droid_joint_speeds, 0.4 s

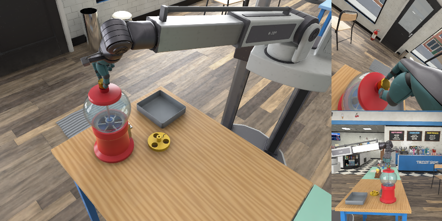R joints 30 99 296 -37 -94 81, 681 -492 351, 1 0 -100, -43 -90 0, 6, tips 17 28 122, 15 67 123, 7 33 70, -8 29 64, -17 31 57. Torso joints 692. Base. Camera 1153 -5 835, -65 -34 -68, -49 87 3

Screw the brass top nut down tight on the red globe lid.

[0.00, -0.01, 0.042, 0.00, -0.24, 0.34, 0.92, -0.001, -0.024, 0.004, -0.003, 0.033, 0.005, 0.000, 0.000, 0.000, 0.001, -0.001, 0.002, -0.004, 0.000, -0.002, 0.000, 0.000, 0.000, 0.000]
